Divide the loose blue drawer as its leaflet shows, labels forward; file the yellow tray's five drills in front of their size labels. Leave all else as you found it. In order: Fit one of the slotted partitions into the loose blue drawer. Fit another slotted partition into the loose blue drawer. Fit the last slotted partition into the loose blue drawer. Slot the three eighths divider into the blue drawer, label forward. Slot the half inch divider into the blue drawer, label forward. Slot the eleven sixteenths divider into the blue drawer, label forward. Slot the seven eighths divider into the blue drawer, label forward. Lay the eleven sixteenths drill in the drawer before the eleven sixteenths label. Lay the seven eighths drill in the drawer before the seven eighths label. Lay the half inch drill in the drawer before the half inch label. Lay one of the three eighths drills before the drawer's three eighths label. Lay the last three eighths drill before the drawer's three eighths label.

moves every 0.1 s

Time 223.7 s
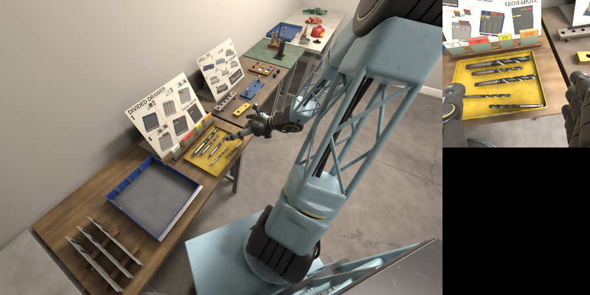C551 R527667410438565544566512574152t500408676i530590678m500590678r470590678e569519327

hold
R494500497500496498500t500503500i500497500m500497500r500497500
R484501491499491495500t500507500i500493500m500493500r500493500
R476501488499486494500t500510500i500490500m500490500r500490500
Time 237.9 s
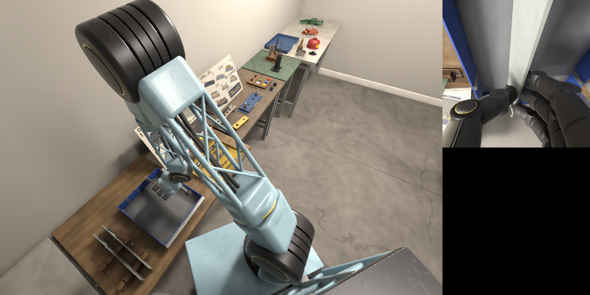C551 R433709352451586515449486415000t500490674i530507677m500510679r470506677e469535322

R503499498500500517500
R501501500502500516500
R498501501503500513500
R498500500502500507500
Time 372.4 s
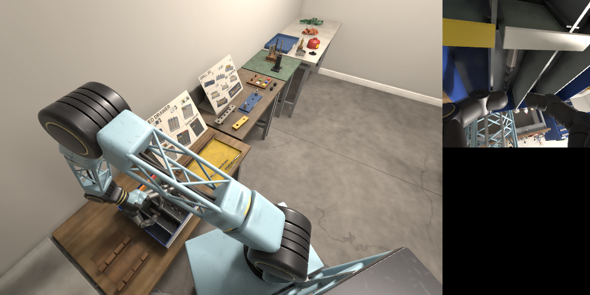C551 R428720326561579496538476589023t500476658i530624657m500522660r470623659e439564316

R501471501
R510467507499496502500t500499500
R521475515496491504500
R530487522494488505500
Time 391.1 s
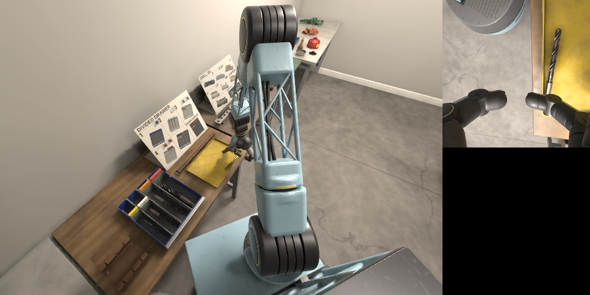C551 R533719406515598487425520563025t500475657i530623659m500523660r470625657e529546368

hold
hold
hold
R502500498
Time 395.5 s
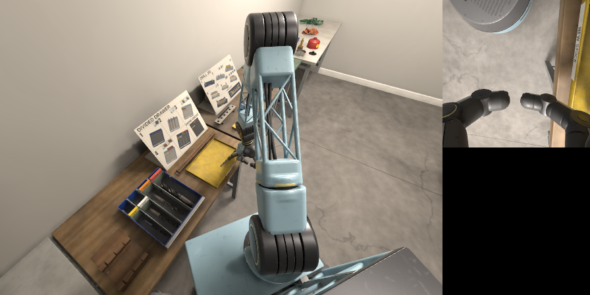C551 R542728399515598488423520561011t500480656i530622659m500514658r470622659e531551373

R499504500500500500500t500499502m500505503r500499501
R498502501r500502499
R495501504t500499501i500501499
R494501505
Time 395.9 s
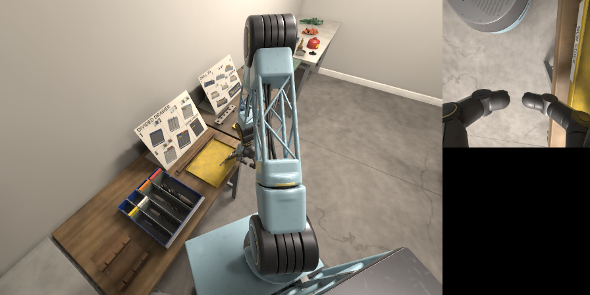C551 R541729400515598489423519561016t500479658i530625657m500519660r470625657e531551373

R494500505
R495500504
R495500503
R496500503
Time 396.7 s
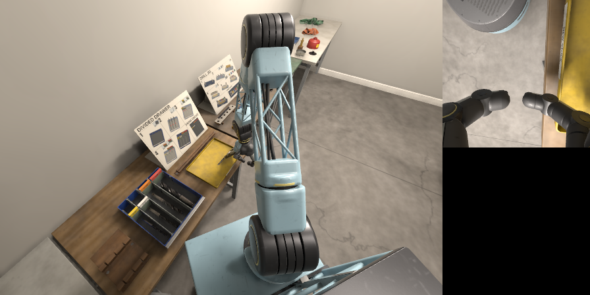C551 R538726402515598488423519561017t500479658i530625657m500519660r470625657e530550372

R481486510503500504500
R468494518505500506500
R458502523507500509500
R455506525508500510500
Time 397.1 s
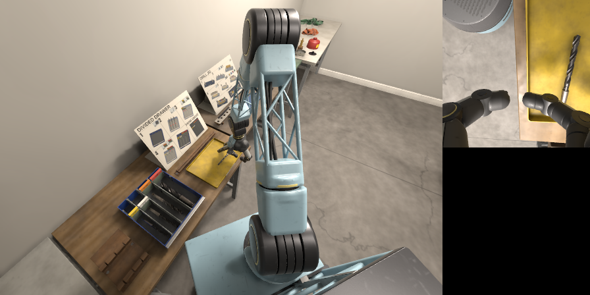C551 R525724409506600495422508562017t500479658i530625657m500519660r470625657e532548371

R456506524508500510500
R461504521507500509500
R469504517505500507500
R483503509503500505500
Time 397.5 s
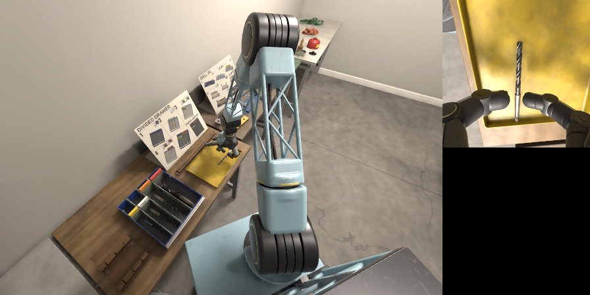C551 R510725418495600504422494562017t500479658i530625657m500519660r470625657e532551373

R494501503
hold
hold
hold
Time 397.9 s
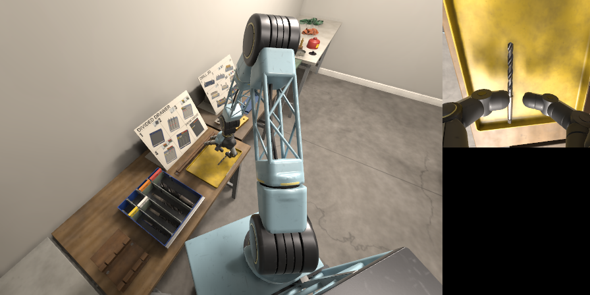C551 R506726419492600506422490562017t500479658i530625657m500519660r470625657e533552374

hold
R501510497500499500500
R501520495500498500500
R500523496
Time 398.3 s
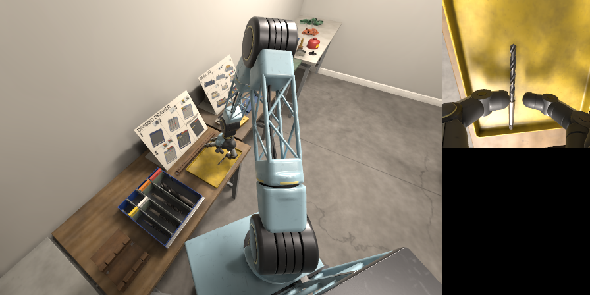C551 R507730418492600506421490561017t500479658i530625657m500519660r470625657e533555376

R500519499
R500511500
hold
hold
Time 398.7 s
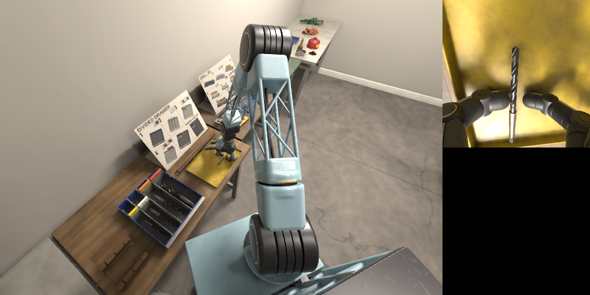C551 R507735418492600506421490560017t500479657i530625657m500519660r470625657e531559379

R500501499t500502501m500498500
Rt500505501m500495500
Rm500495500
Rt500504501m500495500
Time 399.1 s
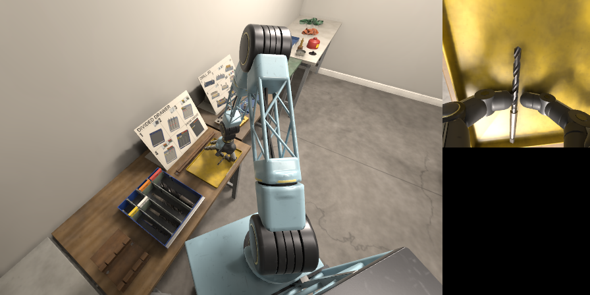C551 R507735418492600506421490560008t500483657i530625657m500515660r470625657e531559379

Rt500503501m500495500
Rt500503501m500495500
Rt500498500m500499499
Rt500501498i500497502m500495496r500497502
Rt500502498i500495504m500494496r500496503
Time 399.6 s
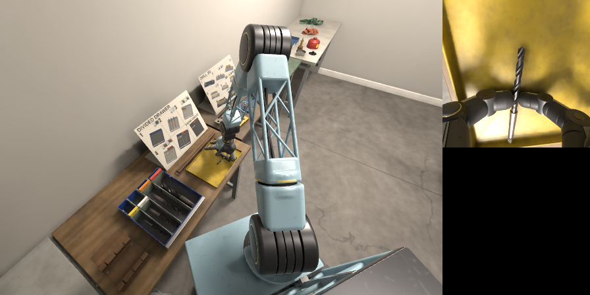C551 R506735418492600506421490560004t500484657i530624657m500512660r470624657e531559379

Rt500503499i500495505m500494498r500495504
Ri500496503m500495499r500496504
Ri500496503r500496503
R500499500
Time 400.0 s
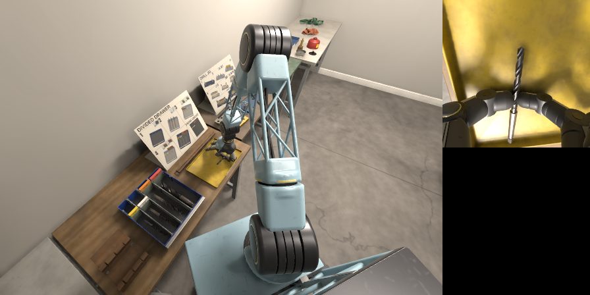C551 R506735418492600506421490560003t500485657i530619662m500511660r470620661e531559379

R500494500r500499501
R500486500r500500501
R500471500
R500458500t500504498i500499501m500495497r500501499
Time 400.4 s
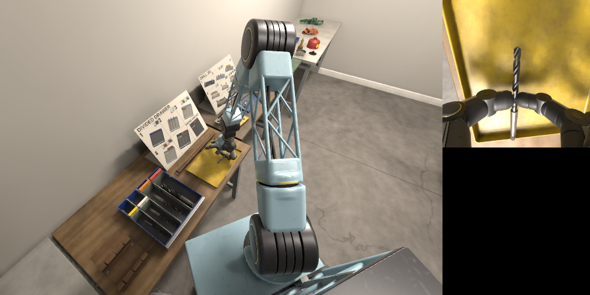C551 R507729418492600506421490561002t500485658i530617663m500510660r470618663e533553375

R500450500t500505498i500498502m500494497r500502499
R500448499i500497502m500493496
R495449494t500506497i500497502m500492496r500501499
R489453487499497499500i500497502m500491495r500498501
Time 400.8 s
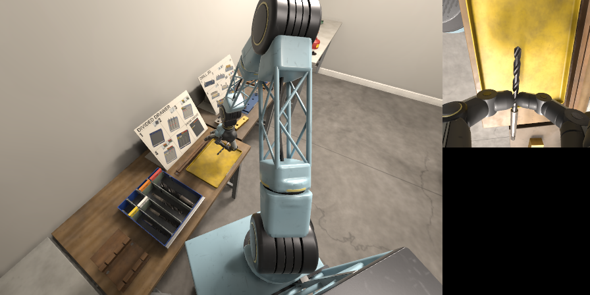C551 R506707417492599506421490560002t500485658i530614665m500510660r470618662e536538361

R483466479497491499500t500507496i500498502m500490494r500496503
R477480473496485499500i500498502m500489494r500495503
R472492467495483499500t500508496i500497502r500495504
R467498461495482499500m500488493r500495503
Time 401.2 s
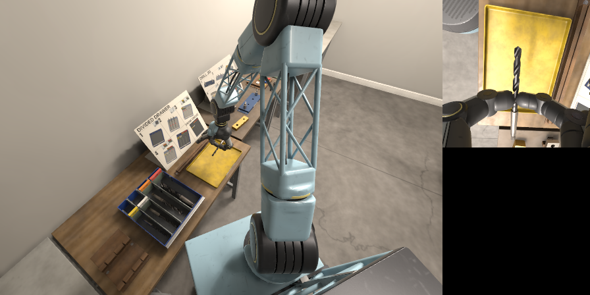C551 R498697407493600502412493547001t500486658i530613667m500510660r470614666e534530352

R466501459495482499500
R466501459495482499500t500509495i500498501m500486492r500497502
R466500459495482499500
R466500458495482500500t500510494i500497502m500484491r500498502
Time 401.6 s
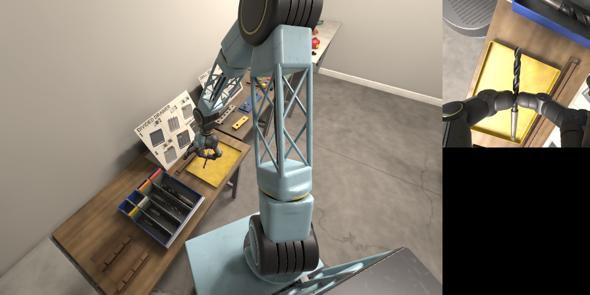C551 R481697386496600492402498519001t500486658i530609668m500510661r470610668e527529350

R466500458495482500500
R466500459495482499500t500511493i500497502m500483489r500497501
R465500459495482499500m500482489r500499500
R465501458495482500500t500512492i500497501m500481488r500499501
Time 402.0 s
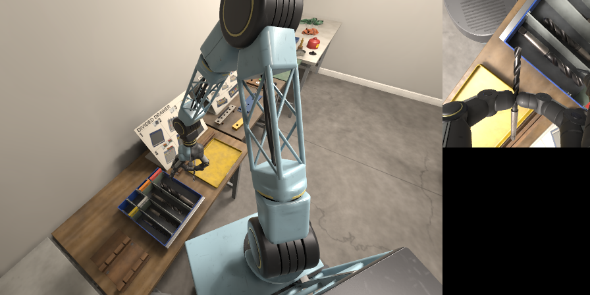C551 R468697370500599486400499494001t500486658i530607670m500510661r470607670e519530349

R467501459495482500500i500497501r500497501
R466500459495482499500
R465500458496482499500t500513492i500498501m500480487r500497501
R465500458496483499500t500514491m500479486r500498501
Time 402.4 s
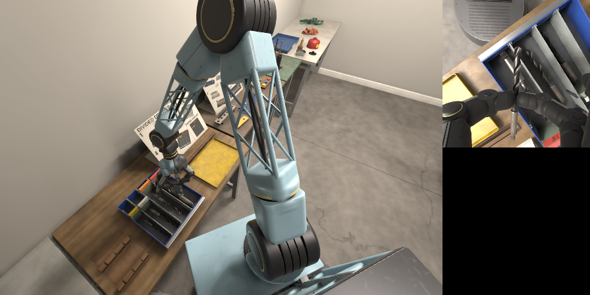C551 R451697349508598480407500463001t500486658i530603671m500510661r470603672e508533349

R467500459495483499500i500498502m500478486r500498502
R466500459495482500500
R465501458495482500500t500515490i500497502m500477484r500497502
R466501458495482499500
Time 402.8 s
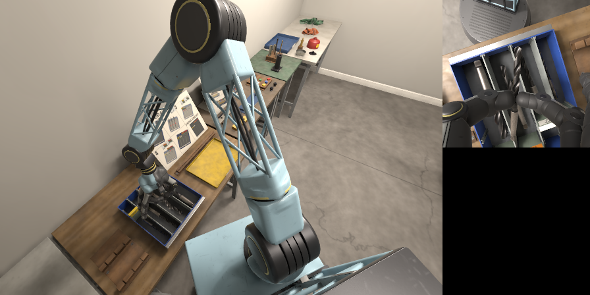C551 R437697331515596476420498440000t500486658i530601673m500510661r470601673e495538349

R466501458495482499500t500516489i500497501m500476483r500497501
R467500460495483500500
R471500464496485500500i500497501m500475482r500497501
R477500471497488500500
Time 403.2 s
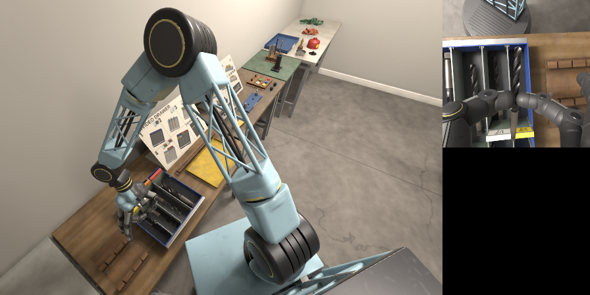C551 R424698315522594475437494423000t500486658i530598674m500510661r470598674e481545348

R487500484498494500500t500517488i500497501m500474481r500497501
hold
R501499501
hold
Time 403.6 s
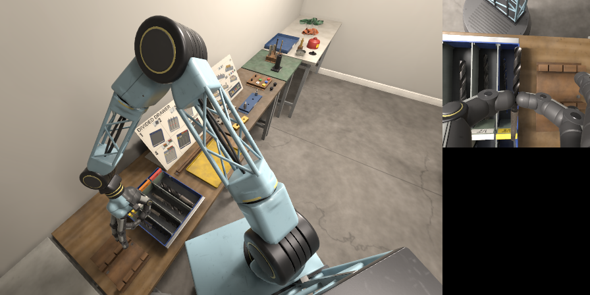C551 R419698309525594475443493418000t500486658i530595675m500510661r470595676e477547348

R500502500
R500513500497500496500
R500525500494500492500
R500535500493500489500e469541513
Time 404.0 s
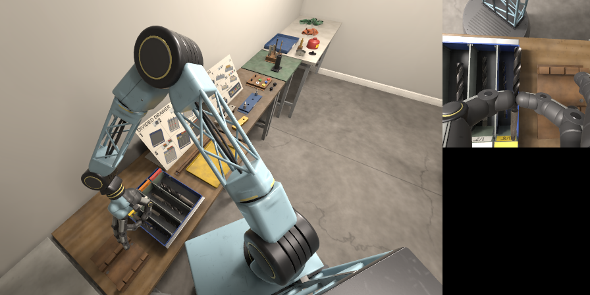C551 R419702309528592472443493418000t500486658i530595675m500510661r470595676e473554352

R500538499492500488500e462542503
R500534499492499489500e464539499
R499528501494499491500e474535502
R500520501497500495500e485525503
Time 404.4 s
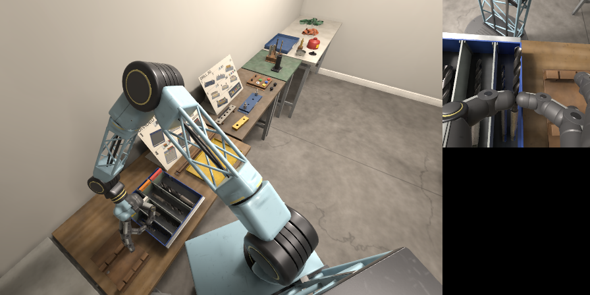C551 R420718309545580461442493419000t500486658i530595675m500510661r470595676e459572354

R501514499
R501506499
hold
R500500501
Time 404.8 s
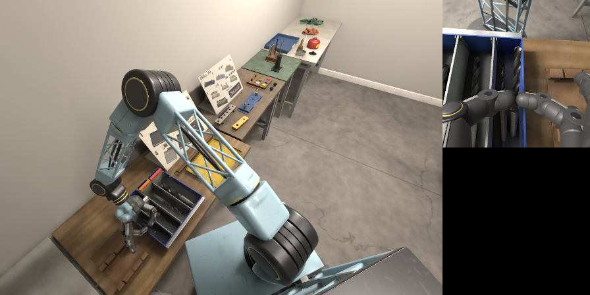C551 R420722309546580461442493419000t500486658i530595675m500510661r470595676e457575354

hold
Rt500513491i500499501m500480487
Rt500505497i500500501m500492496
Rt500499500i500500499m500500501
Ri500500499m500501500
Rt500499500
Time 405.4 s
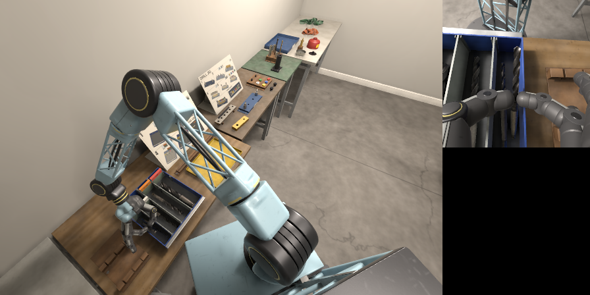C551 R420722309546580461442493419002t500485659i530595675m500511662r470595676e457575354

Rt500499499i500501500m500501499
Rt500497499i500510496m500504499r500511495
Rt500494499i500520489m500507499r500516491
Rt500492500m500509500r500521488
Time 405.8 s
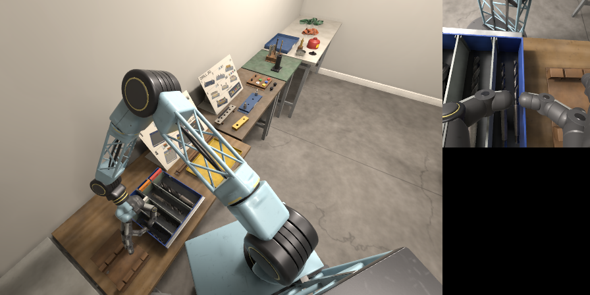C551 R420722309546580461442493419010t500482658i530608669m500515660r470607670e457575354

Rt500495500i500515490r500518487
Ri500511492m500504500r500513491
Rt500499500i500508494r500508494
Ri500506495
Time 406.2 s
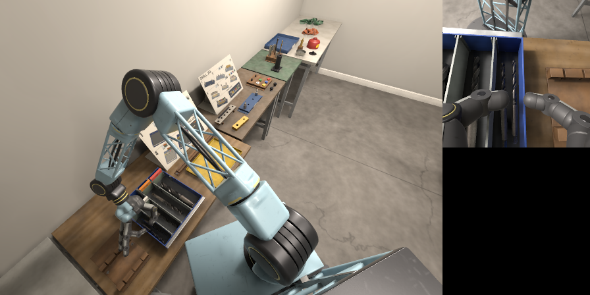C551 R420722309546580461442493419019t500478657i530621660m500520660r470624658e457575354

Ri500504497r500502498
R500497500
R500483500i500501499
R501469500r500504497
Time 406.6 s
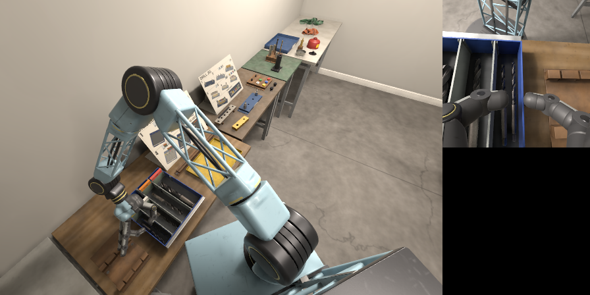C551 R420717309546580461442493419020t500477658i530624658m500521660r470622660e459573354

R501463500503500504500
R501466499505500508500i500504497r500502498
R502471498508500512500i500503497
R502475499509500514500i500503497
